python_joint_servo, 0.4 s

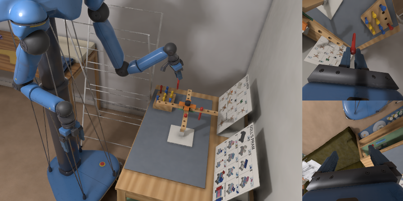R joints 8 -40 136 0 -88 0, 225 -236 973, 14 -2 -99, 14 99 0, 94. L joints 23 15 113 -11 -106 23, 511 440 1119, 26 30 -92, -77 64 -1, 18. Torso joints 835. Base. Camera 927 -877 2004, -32 71 -63, 88 46 7
right.servo_j([0.136, -0.697, 2.375, -0.002, -1.539, 0.005])
right.gripper.move(0.094)
left.servo_j([0.399, 0.267, 1.965, -0.186, -1.858, 0.394])
left.gripper.move(0.018)
torso.move(0.835)
base.move(0.000, 0.000, 0.000)

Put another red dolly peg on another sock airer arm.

right.servo_j([0.137, -0.697, 2.375, -0.002, -1.540, 0.004])
left.servo_j([0.256, 0.448, 1.844, -0.216, -1.930, 0.446])
left.gripper.move(0.000)
